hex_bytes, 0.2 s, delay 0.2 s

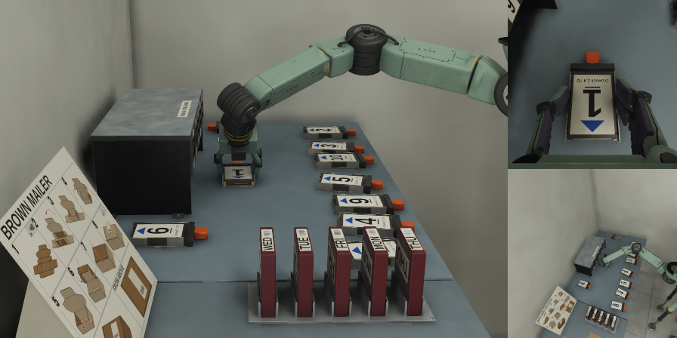R -39 518 1559, -3 77 64, 100 0 5, 71. Base. Camera 549, 0 32 95, 100 0 0

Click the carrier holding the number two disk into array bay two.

800800800800800800526800800800
